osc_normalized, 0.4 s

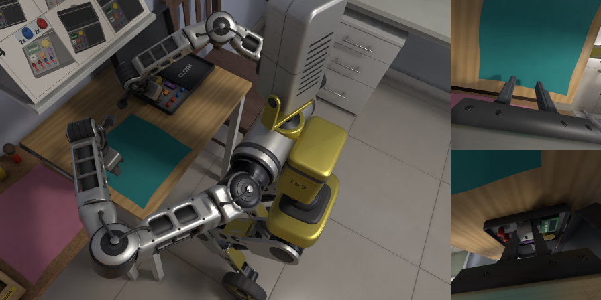R 481 -45 40, -1 -53 -85, 100 -2 0, 27. L 413 267 64, -1 -17 -99, -100 5 0, 40. Base. Camera -42 586 939, 20 -52 -83, -87 -48 9

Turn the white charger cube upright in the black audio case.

[0.000, 0.002, -0.036, 0.000, 0.000, 0.000, 0.69, 0.000, 0.000, 0.000, 0.000, 0.000, 0.000, 0.27, 0.000, 0.000, 0.000]
